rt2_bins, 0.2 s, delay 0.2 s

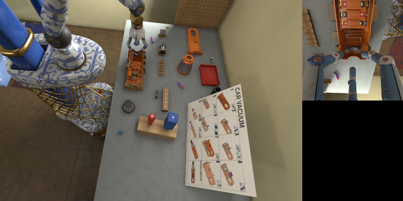R 417 129 876, 2 2 -100, -87 50 -1, 50, tips 0 -34 146, 29 16 146, -27 15 146. Base. Camera 471 -567 1582, 6 44 -90, 100 5 8

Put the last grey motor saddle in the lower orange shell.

0 128 128 128 128 128 128 153 128 128 128 128 128 128 128 128 128 128 128 128
